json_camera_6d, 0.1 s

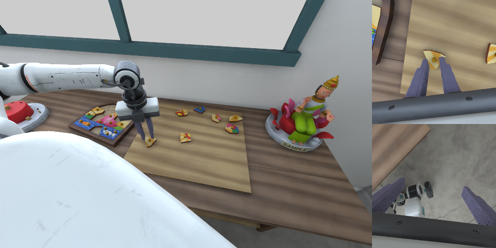R 443 276 167, 0 68 73, 49 64 -59, 128. L -155 47 556, 0 68 73, 98 -14 13, 24. Base. Head 36 47. Camera 494, 0 -68 -73
{"right": {"position": [0.443, 0.276, 0.167], "rotation": [0.872, -0.359, 0.334, 0.490, 0.639, -0.593], "gripper": 0.128}, "left": {"position": [-0.155, 0.047, 0.556], "rotation": [-0.188, -0.720, 0.668, 0.982, -0.139, 0.126], "gripper": 0.024}, "base": [0.000, 0.000, 0.000], "head": [0.621, 0.821]}

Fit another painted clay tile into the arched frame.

{"right": {"position": [0.443, 0.276, 0.167], "rotation": [0.872, -0.359, 0.334, 0.490, 0.639, -0.593], "gripper": 0.128}, "left": {"position": [-0.155, 0.048, 0.557], "rotation": [-0.190, -0.719, 0.668, 0.982, -0.142, 0.127], "gripper": 0.024}, "base": [0.000, 0.000, 0.000], "head": [0.619, 0.821]}
